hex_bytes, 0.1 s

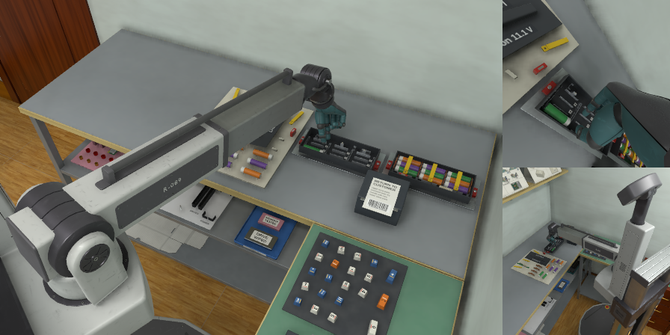R 207 957 1008, 4 90 -44, 52 36 78, 6, tips 15 29 122, 16 65 123, 6 36 86, -8 32 77, -18 32 67. Base. Camera 1030, -2 73 68, 100 2 0

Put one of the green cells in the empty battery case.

80B805801800800800F118008008008007F47FF800800800800800800800800800800800800
